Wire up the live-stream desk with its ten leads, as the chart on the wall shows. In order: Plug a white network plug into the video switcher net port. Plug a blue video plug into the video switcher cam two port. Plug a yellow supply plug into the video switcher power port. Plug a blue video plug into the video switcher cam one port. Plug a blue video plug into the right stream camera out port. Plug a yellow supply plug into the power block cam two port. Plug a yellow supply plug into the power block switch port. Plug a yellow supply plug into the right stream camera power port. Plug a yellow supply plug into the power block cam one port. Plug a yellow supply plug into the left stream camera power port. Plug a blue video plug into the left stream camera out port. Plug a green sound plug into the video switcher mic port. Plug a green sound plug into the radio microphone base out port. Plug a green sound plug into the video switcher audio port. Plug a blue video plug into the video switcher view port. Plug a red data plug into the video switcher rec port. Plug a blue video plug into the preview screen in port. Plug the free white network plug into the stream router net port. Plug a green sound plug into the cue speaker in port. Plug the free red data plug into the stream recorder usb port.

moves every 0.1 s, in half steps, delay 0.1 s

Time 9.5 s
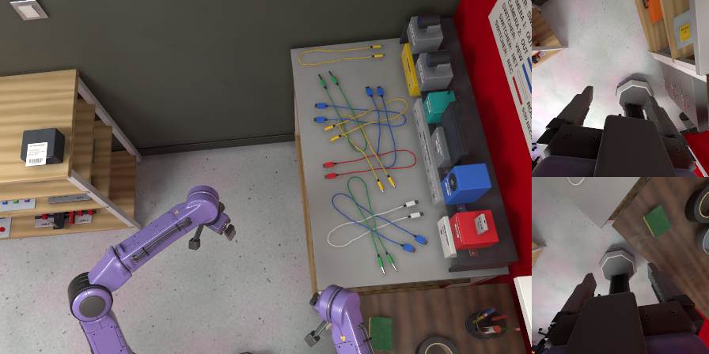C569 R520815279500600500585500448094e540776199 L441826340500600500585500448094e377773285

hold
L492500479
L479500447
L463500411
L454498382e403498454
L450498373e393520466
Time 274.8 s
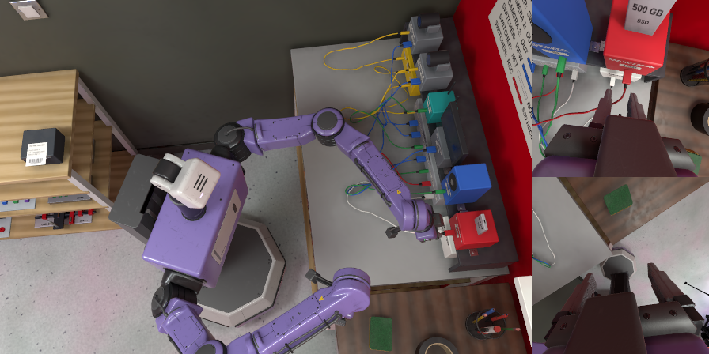C569 R526806286500600500470500405094e454768248 L595839343552586504508500400030e522801412

L385490591499500489500e462490639
L385492598502500488540e450494635
L387492596502500488540e446502623
L394492590501498490540e442504610
L414494571501498492531
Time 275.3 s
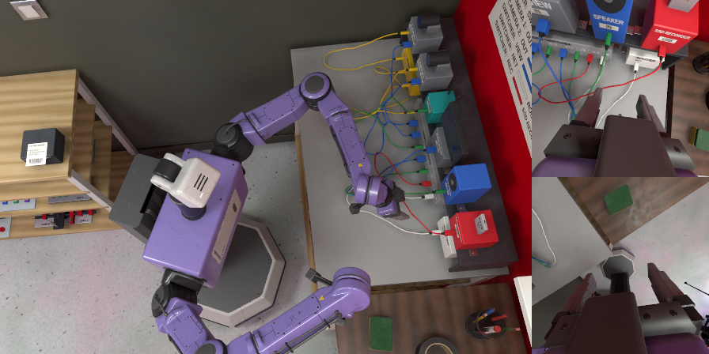C569 R526806287500600500470500405094e454768248 L572837362559580504508499400071e512800439

L437496551
L465498531
hold
hold
hold
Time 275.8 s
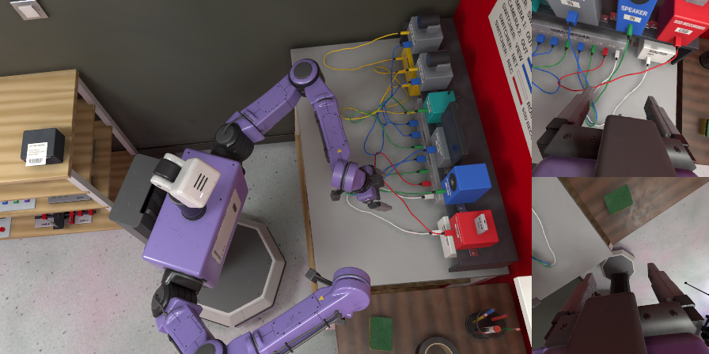C569 R526806286500600500470500405094e454768248 L564837369561579504509499400093e507800447

hold
L500498500501500498500
hold
hold
L500500500
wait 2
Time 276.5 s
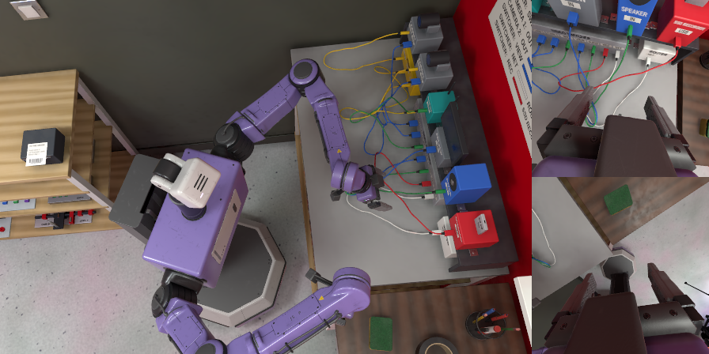C569 R526806286500600500470500405094e454768248 L564837369562579505509499400093e507800447

hold
hold
hold
hold
hold
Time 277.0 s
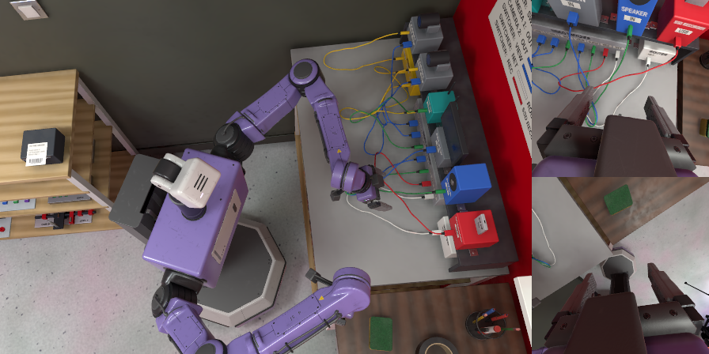C569 R526806286500600500470500405094e454768248 L564837369562579505509499400093e507800447

done
